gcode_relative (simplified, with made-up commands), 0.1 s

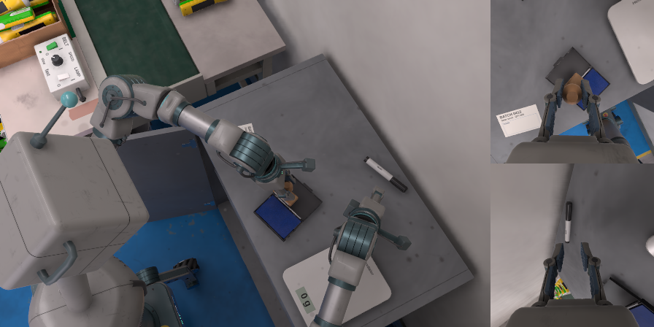R 773 -48 518, 60 41 -68, -58 -36 -73, 30. L 596 61 522, 36 -20 -91, -49 -87 0, 29. Base. Camera 381 -246 1554, 13 37 -92, 91 -41 -3

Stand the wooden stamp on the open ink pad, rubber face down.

T2 G91 G1 X-8.7 Y-7.9 Z-6.3 A0.0 B0.0 C-0.8 S0.3
